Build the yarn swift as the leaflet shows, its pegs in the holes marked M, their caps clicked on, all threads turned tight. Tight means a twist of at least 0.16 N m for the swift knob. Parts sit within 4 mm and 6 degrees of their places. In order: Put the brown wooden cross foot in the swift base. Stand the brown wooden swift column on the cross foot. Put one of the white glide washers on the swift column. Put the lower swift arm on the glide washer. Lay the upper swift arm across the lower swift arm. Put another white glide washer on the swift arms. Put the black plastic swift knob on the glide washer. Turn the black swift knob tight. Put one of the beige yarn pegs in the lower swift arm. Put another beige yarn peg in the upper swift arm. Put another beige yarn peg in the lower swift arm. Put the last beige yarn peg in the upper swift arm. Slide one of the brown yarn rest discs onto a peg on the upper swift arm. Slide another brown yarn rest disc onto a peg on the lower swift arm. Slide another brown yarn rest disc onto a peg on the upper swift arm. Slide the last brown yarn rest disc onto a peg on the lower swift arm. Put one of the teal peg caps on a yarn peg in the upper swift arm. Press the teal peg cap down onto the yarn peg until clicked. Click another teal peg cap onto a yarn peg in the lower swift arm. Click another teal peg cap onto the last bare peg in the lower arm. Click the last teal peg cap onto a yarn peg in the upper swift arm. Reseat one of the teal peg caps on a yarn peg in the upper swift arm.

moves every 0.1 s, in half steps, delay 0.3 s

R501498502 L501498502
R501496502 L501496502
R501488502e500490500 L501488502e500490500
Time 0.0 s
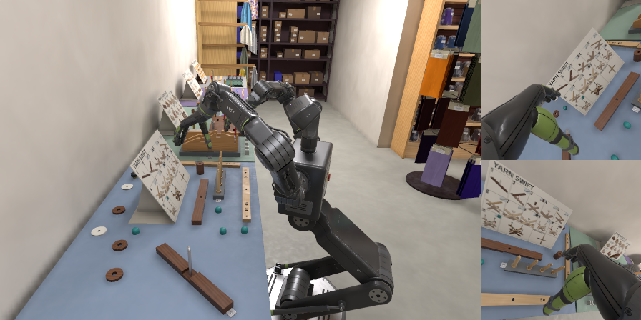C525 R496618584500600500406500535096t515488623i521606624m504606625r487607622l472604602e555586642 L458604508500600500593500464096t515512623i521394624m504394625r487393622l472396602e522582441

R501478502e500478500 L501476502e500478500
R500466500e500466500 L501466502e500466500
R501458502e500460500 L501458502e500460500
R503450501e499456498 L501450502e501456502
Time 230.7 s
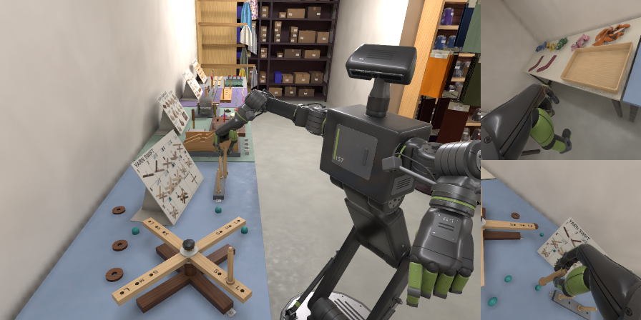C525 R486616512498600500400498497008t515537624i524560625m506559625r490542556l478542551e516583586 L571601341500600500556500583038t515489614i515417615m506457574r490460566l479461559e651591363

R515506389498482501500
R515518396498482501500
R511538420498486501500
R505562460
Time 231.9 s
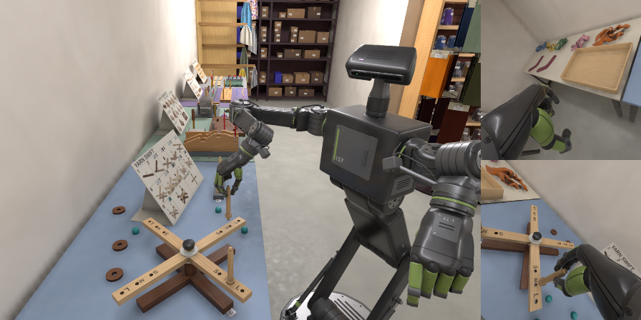C525 R490633472498600498403498475008t516537624i524560625m506559625r490542556l478542551e499587554 L571601341500600500556500583038t515489614i515417615m506457574r490460566l479461559e652591363

hold
R502498506
R503500508
hold
R501498504
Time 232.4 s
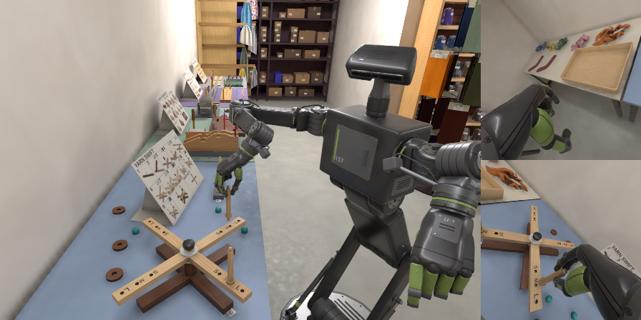C525 R490633472498600498403498475008t516537624i524560625m506559625r490542556l478542551e499587555 L571601341500600500556500583038t515489614i515417615m506457574r490460566l479461559e652591363

hold
R501498502
R503506501
R506514498e498502494
R508518497e497502492
R508514497
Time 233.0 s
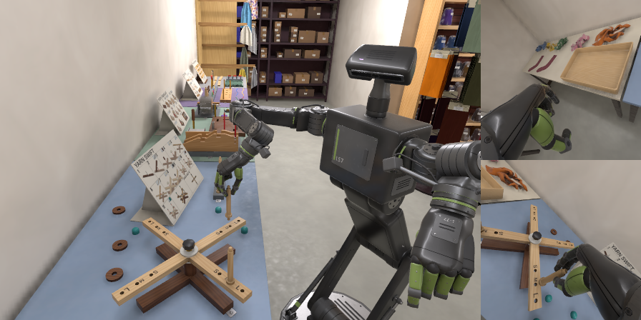C525 R490633472498600498403498475008t516537624i524560625m506559625r490542556l478542551e499587555 L571601341500600500556500583038t515489614i515417615m506457574r490460566l479461559e652591363

R504508501
R503504503
hold
hold
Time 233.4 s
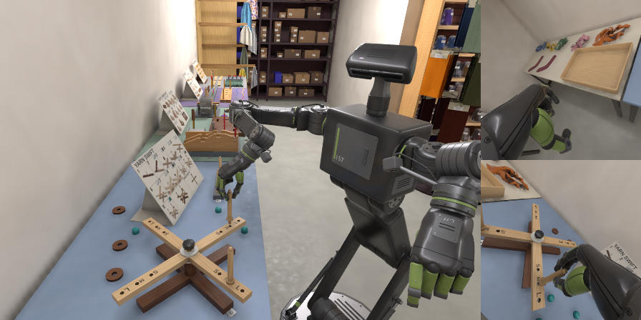C525 R492637471498600498403498475008t516537624i524560625m506559625r490542556l478542551e499588554 L571601341500600500557500582038t515489614i515417615m506457574r490460566l479461559e652590363

Rt500509497i499494498m500496499r500501500
hold
R499502503
R499504503
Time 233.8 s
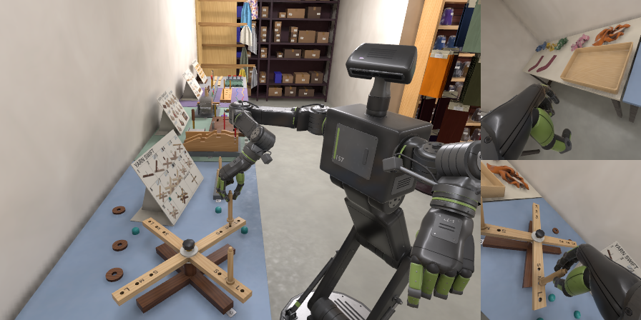C525 R492637471498600498403498475008t515537624i524560625m506559625r490542556l478542551e499588554 L571601341500600500556500583038t515489614i515417615m506457574r490460566l479461559e652590363

R501506502
R501508504
R501512504
R501514504
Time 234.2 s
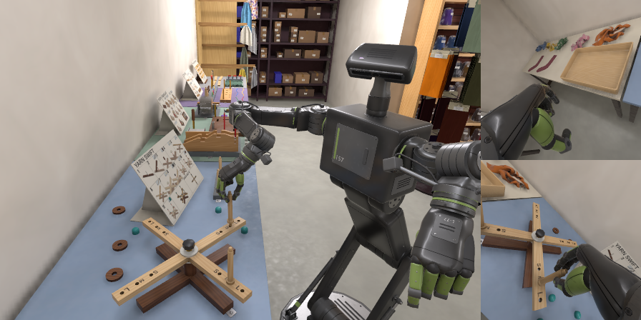C525 R492638471498600498403498475008t515537624i524560625m506559625r490543556l478542551e499589554 L571601341500600500556500583038t515489614i515417615m506457574r490460566l479461559e652590363

R501514502
R501512502
R503510501
hold
